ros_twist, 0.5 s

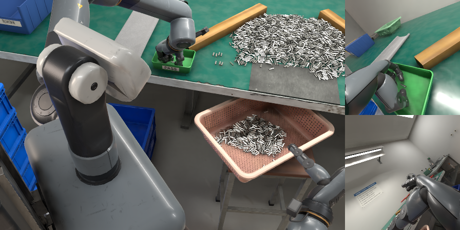R 488 -97 965, 45 89 5, 84 -44 33, 96, tips 17 -13 122, 29 106 124, 6 107 125, -18 107 121. L 495 511 755, 14 -1 -99, 13 -99 3, 9, tips 18 -28 107, 26 -64 109, 6 -44 75, -13 -40 67. Camera -5 -308 1521, 35 58 -73, 85 -52 0

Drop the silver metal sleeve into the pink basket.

right_twist: {linear: {x: 0.000, y: 0.000, z: 0.000}, angular: {x: 0.00, y: 0.00, z: 0.00}}
right_gripper: {position: 0.096}
right_thumb: {thumb_x: 0.000, thumb_y: 0.000, thumb_z: 0.000}
right_index: {index_x: 0.000, index_y: 0.000, index_z: 0.000}
right_middle: {middle_x: 0.000, middle_y: 0.000, middle_z: 0.000}
right_ring: {ring_x: 0.000, ring_y: 0.000, ring_z: 0.000}
left_twist: {linear: {x: 0.000, y: 0.000, z: -0.008}, angular: {x: 0.00, y: 0.00, z: 0.00}}
left_gripper: {position: 0.010}
left_thumb: {thumb_x: 0.000, thumb_y: 0.000, thumb_z: 0.000}
left_index: {index_x: 0.000, index_y: 0.000, index_z: 0.000}
left_middle: {middle_x: 0.000, middle_y: 0.000, middle_z: 0.000}
left_ring: {ring_x: 0.000, ring_y: 0.000, ring_z: 0.000}
